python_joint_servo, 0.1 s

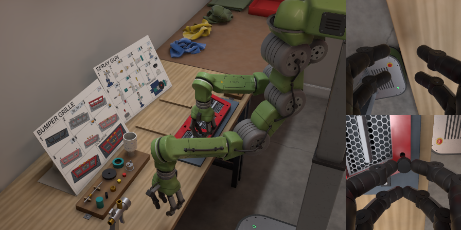R joints -39 -12 45 67 136 125 -5, 390 50 104, 0 -1 -100, -100 0 0, 13, tips 18 -13 146, 18 16 146, -18 5 146, -18 -7 146. L joints 47 -9 37 77 131 133 -111, 346 482 116, 0 0 -100, 96 -27 0, 29, tips 18 23 146, 18 -23 146, -18 -23 146, -18 23 146. Torso joints 837. Base. Camera -100 1379 1209, 35 -74 -58, -91 -42 0
right.servo_j([-0.676, -0.203, 0.786, 1.162, 2.371, 2.181, -0.088])
right.gripper.move(0.013)
right.move_thumb(0.018, -0.013, 0.146)
right.move_index(0.018, 0.016, 0.146)
right.move_middle(-0.018, 0.005, 0.146)
right.move_ring(-0.018, -0.007, 0.146)
left.servo_j([0.818, -0.161, 0.642, 1.351, 2.291, 2.314, -1.938])
left.gripper.move(0.029)
left.move_thumb(0.018, 0.023, 0.146)
left.move_index(0.018, -0.023, 0.146)
left.move_middle(-0.018, -0.023, 0.146)
left.move_ring(-0.018, 0.023, 0.146)
torso.move(0.837)
base.move(0.000, 0.000, 0.000)

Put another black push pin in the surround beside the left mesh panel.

right.servo_j([-0.677, -0.192, 0.768, 1.161, 2.392, 2.155, -0.071])
right.gripper.move(0.000)
right.move_thumb(0.018, -0.009, 0.145)
right.move_index(0.018, 0.009, 0.143)
right.move_middle(-0.018, -0.002, 0.143)
right.move_ring(-0.018, 0.000, 0.143)
left.servo_j([0.818, -0.162, 0.643, 1.352, 2.291, 2.315, -1.938])
left.gripper.move(0.030)
left.move_index(0.018, -0.024, 0.146)
left.move_middle(-0.018, -0.024, 0.147)
left.move_ring(-0.018, 0.024, 0.147)
